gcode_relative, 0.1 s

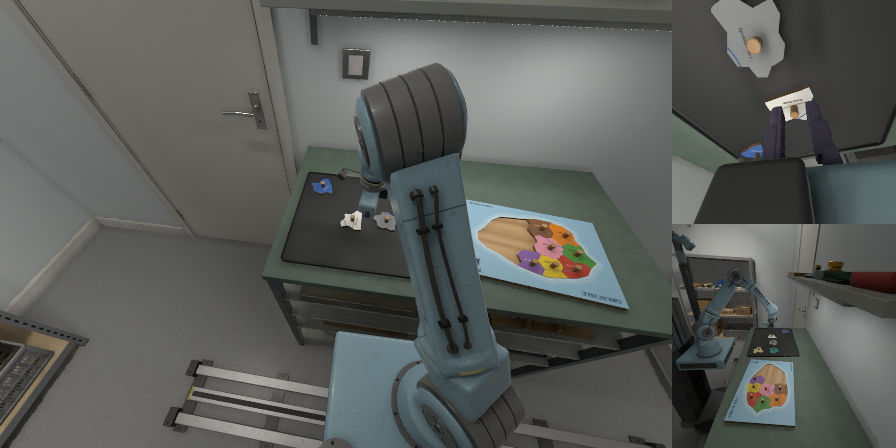R 513 158 82, -1 0 -100, -99 15 1, 22. Base. Camera 14 194 637, 61 8 -79, 13 -99 0

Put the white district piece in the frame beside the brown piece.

G91 G1 X2.3 Y11.9 Z-5.0 A-0.1 B-0.2 C-0.5 S22.3
